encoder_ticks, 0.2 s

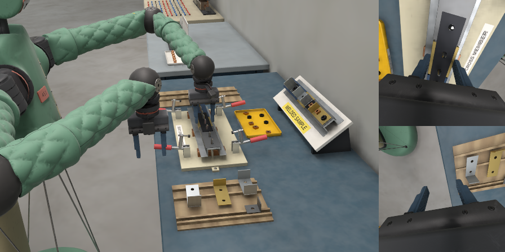R joints 107 78 -100 138 -83 92 -31, 507 -360 171, 0 -1 -100, 100 0 0, 62. L joints 99 32 -103 108 93 -79 -15, 719 29 82, 1 0 -100, -100 0 -1, 52. Torso joints 623. Base. Camera 518 -1413 748, 9 90 -43, 99 -11 -4
3271,2941,911,3616,1102,3099,1697,62,3170,2410,871,3279,3108,1150,1879,52,623,0,0,2048

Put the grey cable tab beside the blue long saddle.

3264,2936,909,3594,1096,3095,1685,55,3186,2415,873,3280,3124,1144,1873,52,623,0,0,2048
